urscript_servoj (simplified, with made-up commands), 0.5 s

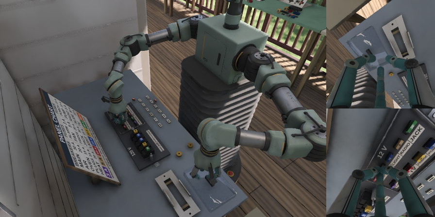R joints 79 22 -95 77 -127 94 25, 560 -110 47, 0 0 -100, -100 -7 0, 0, tips 0 -8 147, 6 3 146, -7 2 146. L joints 87 74 -89 115 -126 107 12, 402 399 160, 1 0 -100, 100 7 1, 27, tips 0 22 147, 19 -11 147, -19 -11 147. Torso joints 388. Base. Camera 726 704 901, -33 -64 -69, -89 46 -1
right: servoj([1.3769, 0.3769, -1.6560, 1.3490, -2.2115, 1.6481, 0.4287])
right: rq_move(255)
right: set_thumb([0.000, -0.008, 0.147])
right: set_index([0.006, 0.003, 0.146])
right: set_middle([-0.007, 0.002, 0.146])
left: servoj([1.5213, 1.2896, -1.5557, 2.0158, -2.1968, 1.8690, 0.2031])
left: rq_move(206)
left: set_thumb([0.000, 0.022, 0.147])
left: set_index([0.019, -0.011, 0.147])
left: set_middle([-0.019, -0.011, 0.147])
set_torso([0.388])
set_base([0.000, 0.000, 0.0000])

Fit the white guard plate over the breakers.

right: servoj([1.3959, 0.3783, -1.6568, 1.3580, -2.2035, 1.6649, 0.4268])
right: set_thumb([0.000, -0.004, 0.144])
right: set_index([0.002, 0.001, 0.144])
right: set_middle([-0.004, 0.000, 0.144])
left: servoj([1.5221, 1.2904, -1.5555, 2.0185, -2.1971, 1.8701, 0.2039])
left: set_middle([-0.018, -0.011, 0.147])
set_base([0.000, 0.000, 0.0001])
